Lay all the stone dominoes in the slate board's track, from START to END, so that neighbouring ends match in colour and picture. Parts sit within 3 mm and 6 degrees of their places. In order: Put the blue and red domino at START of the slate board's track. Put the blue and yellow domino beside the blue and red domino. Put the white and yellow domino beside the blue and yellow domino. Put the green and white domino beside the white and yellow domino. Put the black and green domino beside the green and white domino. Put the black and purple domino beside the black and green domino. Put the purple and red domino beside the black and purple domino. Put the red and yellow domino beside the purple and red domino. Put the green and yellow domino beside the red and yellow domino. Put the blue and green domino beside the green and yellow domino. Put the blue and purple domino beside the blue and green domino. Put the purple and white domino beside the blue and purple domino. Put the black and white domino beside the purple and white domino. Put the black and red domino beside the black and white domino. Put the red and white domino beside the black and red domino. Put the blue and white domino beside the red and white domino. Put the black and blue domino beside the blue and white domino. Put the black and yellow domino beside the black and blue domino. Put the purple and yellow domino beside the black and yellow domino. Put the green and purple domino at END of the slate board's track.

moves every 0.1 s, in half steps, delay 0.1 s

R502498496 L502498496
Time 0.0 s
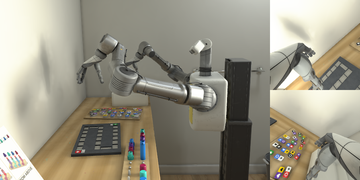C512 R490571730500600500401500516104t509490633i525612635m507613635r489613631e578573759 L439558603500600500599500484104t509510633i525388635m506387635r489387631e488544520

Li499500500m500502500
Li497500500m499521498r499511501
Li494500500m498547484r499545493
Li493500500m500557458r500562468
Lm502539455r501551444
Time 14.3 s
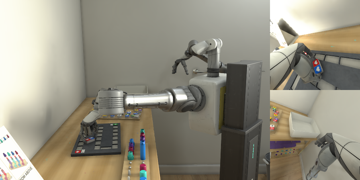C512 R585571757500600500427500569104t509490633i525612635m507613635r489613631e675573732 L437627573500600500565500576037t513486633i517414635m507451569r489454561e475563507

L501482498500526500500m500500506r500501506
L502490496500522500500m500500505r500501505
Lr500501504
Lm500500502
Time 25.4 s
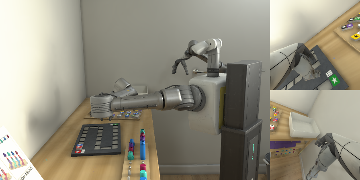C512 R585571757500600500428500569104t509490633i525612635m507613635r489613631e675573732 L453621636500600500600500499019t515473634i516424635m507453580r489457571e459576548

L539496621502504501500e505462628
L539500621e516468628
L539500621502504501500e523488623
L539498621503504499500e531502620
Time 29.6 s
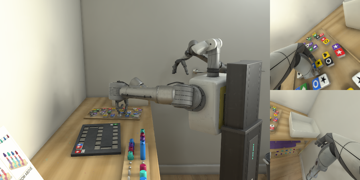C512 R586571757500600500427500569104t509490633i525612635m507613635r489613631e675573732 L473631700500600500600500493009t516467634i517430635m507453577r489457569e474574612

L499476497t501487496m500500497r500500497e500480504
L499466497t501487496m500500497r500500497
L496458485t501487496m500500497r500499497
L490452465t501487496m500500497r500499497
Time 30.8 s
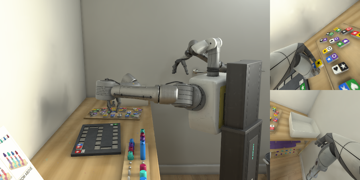C512 R586571757500600500427500569104t509490633i525612635m507613635r489613631e676573732 L460619664500600501600500497010t516467633i517430635m507452568r489453560e461566577

L455498374498496499500t500487496
L456498372498496499500t500487496
L457500374498496499500t500487496
L457498374498496499500t500487496e526472377
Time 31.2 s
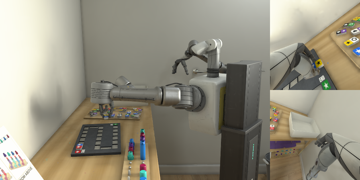C512 R586571757500600500427500569104t509490633i525612635m507613635r489613631e675573732 L451620638500600500600500499010t516467633i517430635m507451568r489453560e460563550

L457498374500496500500t500487496
L457498374500496500500t500487496
L457500374498496499500t500487496
L456498376498496499500t500487496
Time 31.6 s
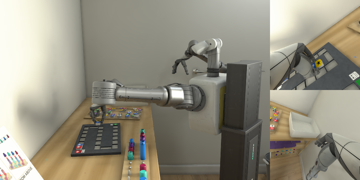C512 R586571757500600500427500569104t509490633i525612635m507613635r489613631e675573732 L442620613500600500600500502010t516467633i517430635m507451568r489453560e467558523

L458500377500496500500t500487496
L458502375500496500500t500487496
L461506383499496502500t500487496
L465512398499496502500t500487496
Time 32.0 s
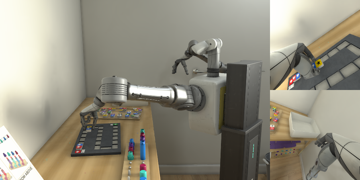C512 R586571757500600500427500569104t509490633i525612635m507613635r489613631e675573732 L433620587501600500600499504010t516467633i517430635m507451568r489453560e481550502

L473522419t500487496
L480528442500498500500t500487496
L490524465t500487496
Lt500487496
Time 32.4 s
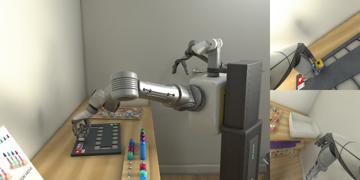C512 R586571757500600500428500569104t509490633i525612635m507613635r489613631e675573732 L427624570500600500600500506010t516467633i517430635m507451568r489453560e490545494

L500500496t500487496
Lt500487496
Lt500487496
Lt500487496
Lt500487496
L504498502t500487496
Lt500487496
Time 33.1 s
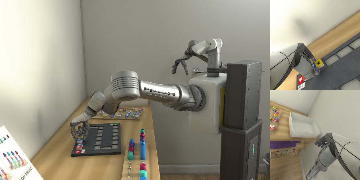C512 R585571757500600500427500569104t509490633i525612635m507613635r489613631e675573732 L426626568500600500600500506010t516467633i517430635m507451568r489453560e490545494

Lt500487496
L502498501t500487496
Lt500487496
Lt500487496
L503502499t500487496
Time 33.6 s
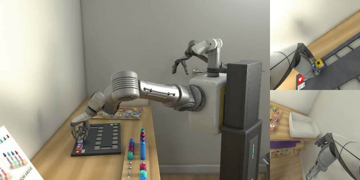C512 R585571757500600500427500569104t509490633i525612635m507613635r489613631e675573732 L427626568500600500600500506010t516467633i517430635m507451568r489453560e490545494

L504508500t500487496
L504510500t500487496
L503510499t500487496
L503508499t500487496
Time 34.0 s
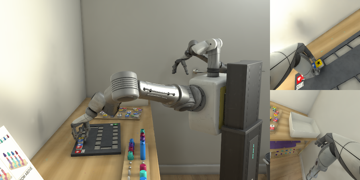C512 R585571757500600500428500569104t509490633i525612635m507613635r489613631e675573732 L427628569500600500600500506010t516467633i517430635m507451568r489453560e490546494

Lt500487496
Lt500487496
Lt500487496
L501498498t499487496
Lt499487496
Lt499487496
Lt499487496
Lt500493498i501507498
Lt500499500i500501500
Lt500501500i500499500
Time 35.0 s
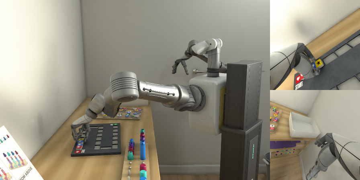C512 R585571757500600500427500569104t509490633i525612635m507613635r489613631e675573732 L427629568500600500600500506010t516467633i517430635m507451568r489453560e489546494

hold
Lt500501500i500499500
hold
Lt500502500i500498500
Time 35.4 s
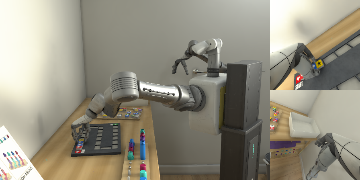C512 R585571757500600500427500569104t509490633i525612635m507613635r489613631e675573732 L427629568500600500600500506013t515469634i516428635m507451568r489453560e489546494

hold
Lt499503500m500501504r500501503
Lt500503500i500499500m500501506r500503506
Lm500500506r500503507
L503496499t500502500i500499500m500500507r500502507
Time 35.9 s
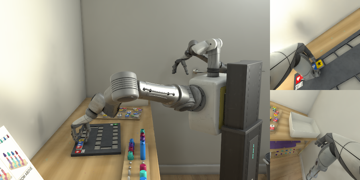C512 R586571757500600500427500569104t509490633i525612635m507613635r489613631e675573732 L427629568500600500600500506017t515472634i516426635m507453572r489456565e489546494

L503494499
L500492500m500501504r500500503
L500484500m500500502
L503476499m500500502
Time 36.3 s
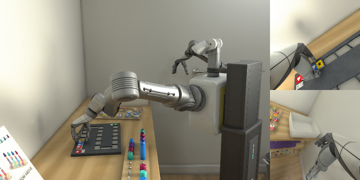C512 R586571757500600500427500569104t509490633i525612635m507613635r489613631e675573732 L427628569500600500600500506019t515474634i516424635m507453579r489457571e490546494

L506470511
L508466535500502500500
L511472567500504500500
L516484595500504500500
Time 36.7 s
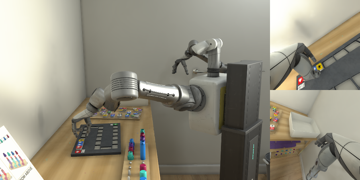C512 R586571757500600500428500569104t509490633i525612635m507613635r489613631e675573732 L428622573500600500600500506019t515474634i516424635m507453580r489457571e489545495

L519492617500504500500e428536575
L521498626500506500500e424538593
L522496634500508500500e426542604
L524500634500506500500e431546611
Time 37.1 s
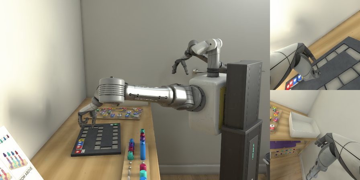C512 R585571757500600500427500569104t509490633i525612635m507613635r489613631e675573732 L431621594500600500600500503019t515474634i516424635m507453580r489457571e476552508

L524498634502506501500e440540620
L524498634502506501500e451532625
L523498636502506501500
L523498636500506500500
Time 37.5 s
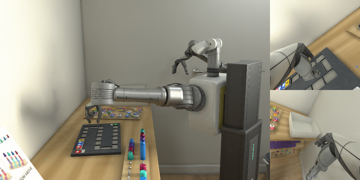C512 R585571757500600500428500569104t509490633i525612635m507613635r489613631e675573732 L436621626501600500600499498019t515474634i516425635m507453580r489457571e464560532

L522498634500508500500
L524498634502508501500
L523498632502506501500e501518632
L522500634502506501500e511510630
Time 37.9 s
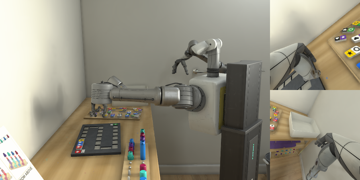C512 R586571757500600500428500569104t509490633i525612635m507613635r489613631e675573732 L441621654501600500600499493019t515474634i516425635m507453580r489457571e459566559

L522502625501506503500
L518508609501506503500
L514506585
L509512557504502502500
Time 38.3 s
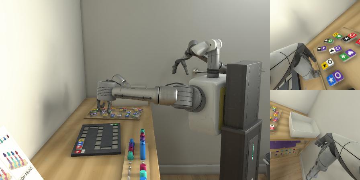C512 R586571757500600500427500569104t509490633i525612635m507613635r489613631e675573732 L445622680501600499599499489019t515474634i516425635m507453580r489457571e462568585

L504510530
L499506511
hold
hold
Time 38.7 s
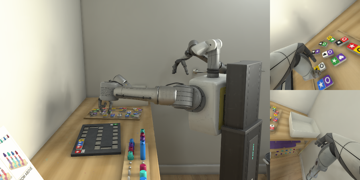C512 R586571757500600500427500569104t509490633i525612635m507613635r489613631e675573732 L446623686500600500599500488019t515474634i516425635m507453580r489457571e465570593

hold
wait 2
L500498496
hold
L500498496
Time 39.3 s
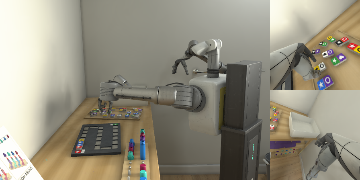C512 R586571757500600500428500569104t509490633i525612635m507613635r489613631e675573732 L445623686500600500599500488019t515474634i516425635m507453580r489457571e465570592

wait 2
L499512497500502500500
L500526496
L500532496
L501526498
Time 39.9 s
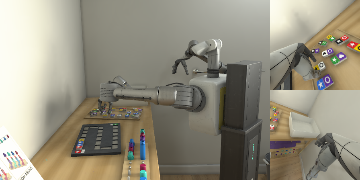C512 R586571757500600500427500569104t509490633i525612635m507613635r489613631e675573732 L445626685500600500599500488019t515474634i516425635m507453580r489457571e464572592

L501518498
L499512497e501502507
L499506497
hold
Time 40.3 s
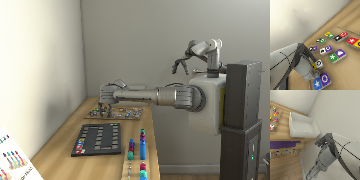C512 R586571757500600500428500569104t509490633i525612635m507613635r489613631e675573732 L445631686500600500599500488019t515474634i516425635m507453580r489457571e465574592

hold
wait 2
L502496496
hold
L499496497
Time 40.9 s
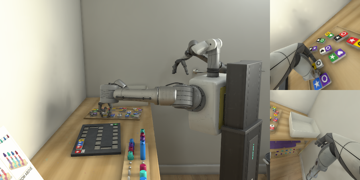C512 R586571757500600500427500569104t509490633i525612635m507613635r489613631e675573732 L445631686500600500599500488019t515474634i516424635m507453580r489457571e465574592

hold
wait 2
Lt501497500i500504500
hold
Lt501497500i500504500
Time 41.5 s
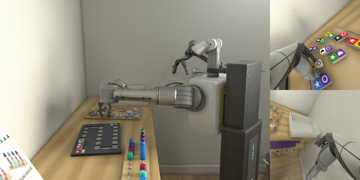C512 R586571757500600500427500569104t509490633i525612635m507613635r489613631e675573732 L445631686500600500599500488018t515473634i517425635m507453580r489457571e465573592

Lt501497500i500504500
Li500504500
Li500504500
Lt500498500i500503499
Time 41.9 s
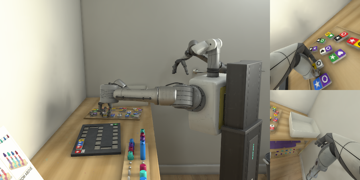C512 R586571757500600500427500569104t509490633i525612635m507613635r489613631e675573732 L445631686500600500599500488012t515470634i517430636m507453580r489457571e465573592

Lt500492498i501508497m500500497r500500498
Lt501486496i502513496r500500497
Lt501485496m500500496r500500497
L501492498t501485496i502513496m500500497r500500497
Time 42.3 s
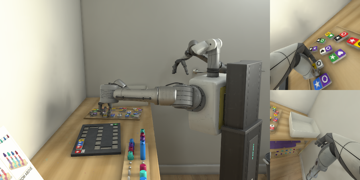C512 R586571757500600500427500569104t509490633i525612635m507613635r489613631e675573732 L445631686500600500599500488010t515469634i517432635m507453577r489457569e465573592

L501484498t501486496i502514496m500500497r500500497
L502472496t501486496m500500497r500500497
L500462491t501486496m500500497r500499497
L495456473t501486496m500500497r500499497
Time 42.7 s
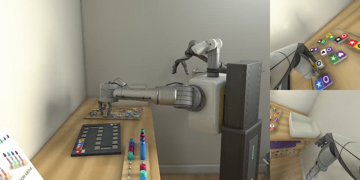C512 R586571757500600500427500569104t509490633i525612635m507613635r489613631e675573732 L445627685500600500599500488010t515468634i517432635m507453573r489456565e464572592

L491454447501498498500t501486496m500500497r500499497
L484468416501496498500t501486496m500500497
L478482391500494500500t501486496m500499497r500499498e479484407
L474494374498494499500t501486496e482484391
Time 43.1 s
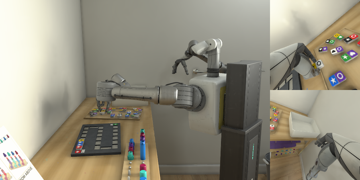C512 R586571757500600500427500569104t509490633i525612635m507613635r489613631e675573732 L443620673500600501599500489010t515468634i517432635m507453569r489455562e462568582

L474498365498494499500t501486496r500498499e488484378
L474500360498494499500t501486496e496490375
L474500360499492497500t501486496e505488375
L473500358499492497500t501486496e515484372
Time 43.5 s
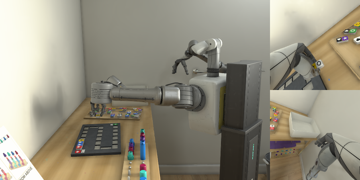C512 R586571757500600500427500569104t509490633i525612635m507613635r489613631e676573732 L438619646500600500600500494011t515468634i517432635m507452568r489453560e459565557

L474500360498492499500t501486496e524476377
L474500360498494499500t501486496e534472379
L473500362500494500500t501486496e543472383
L473500362500494500500t501486496e552468387
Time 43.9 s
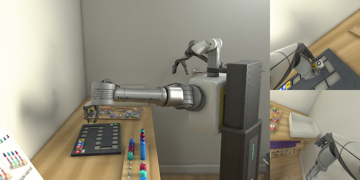C512 R586571757500600500427500569104t509490633i525612635m507613635r489613631e676573732 L432620617500600500600500498011t515468634i517432635m507452568r489453560e464560530

L476504366498492499500t501486496
L479510378t501486496
L481516397500494500500t501486496
L487524423t501486496
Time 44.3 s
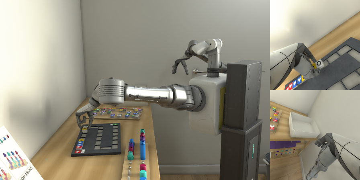C512 R586571757500600500427500569104t509490633i525612635m507613635r489613631e675573732 L428621594500600500600500502011t515468634i517432635m507452568r489453560e476553508

L490526449t501486496
L496518474498498499500t501486496
Lt501486496
Lt501486496
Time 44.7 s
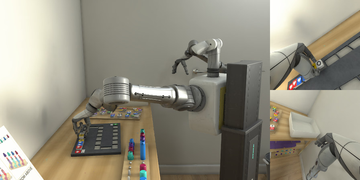C512 R585571757500600500428500569104t509490633i525612635m507613635r489613631e675573732 L425626582501600500600499505011t515468634i517432635m507452568r489453560e481551501

Lt501486496
Lt501486496
Lt501486496
L502498501t501486496
L501498503t501486496
Lt501486496
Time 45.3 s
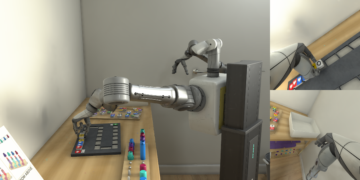C512 R585571757500600500427500569104t509490633i525612635m507613635r489613631e675573732 L425626582501600500600499505011t515468634i517432635m507452568r489453560e481551502

Lt501486496
Lt501486496
L503498499502500501500t501486496
L503500499t501486496
L503506497t501486496
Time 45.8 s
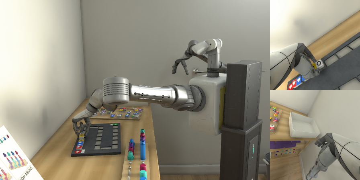C512 R585571757500600500427500569104t509490633i525612635m507613635r489613631e675573732 L425626583500600500600500505011t515468634i517432635m507452568r489453560e481551502

L503510497t501486496
L503510499t501486496
L501508498t501486496
L501506498t501486496
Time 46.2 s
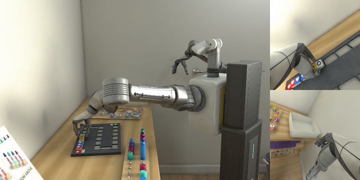C512 R585571757500600500428500569104t509490633i525612635m507613635r489613631e675573732 L426628583500600500600500505011t515468634i517432635m507452568r489453560e481552502

L501504498t501486496
Lt501486496
L503498499500498500500t501486496
Lt501486496
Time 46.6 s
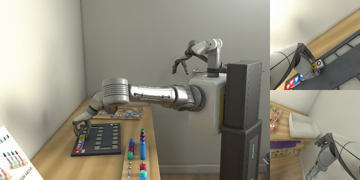C512 R586571757500600500427500569104t509490633i525612635m507613635r489613631e675573732 L426629582500600500600500505011t515468634i517432635m507452568r489453560e480552502

Lt501486496
Lt500493498i501507498
Lt500499500i500501500
Lt500501500i500499500
hold
Lt500501500i500499500
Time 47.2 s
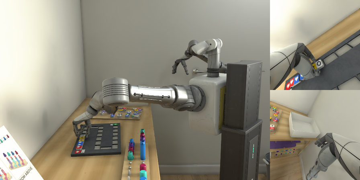C512 R586571757500600500427500569104t509490633i525612635m507613635r489613631e675573732 L426629583500600500600500506013t515470634i517431635m507452568r489453560e480552502

Li500499500
Lt500503500i500497500
Li500496500
Lm500501503r500501503
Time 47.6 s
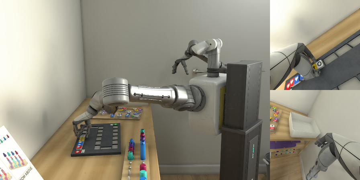C512 R586571757500600500427500569104t509490633i525612635m507613635r489613631e675573732 L426629583500600500600500506015t515472634i517429635m507452568r489453560e480552502

Lm500501506r500502505
hold
L500496500
L500494500
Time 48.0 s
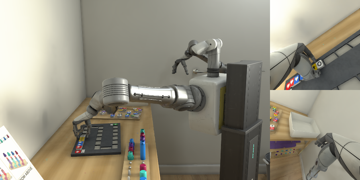C512 R586571757500600500427500569104t509490633i525612635m507613635r489613631e675573732 L426629583500600500600500506018t515473634i517426635m507453573r489455565e480552502

L501492498m500500502r500501502
L501484498i500499500m499500504r500501504
L503474499m499500505r500501504
L511454509500498500500m500500502r500501503
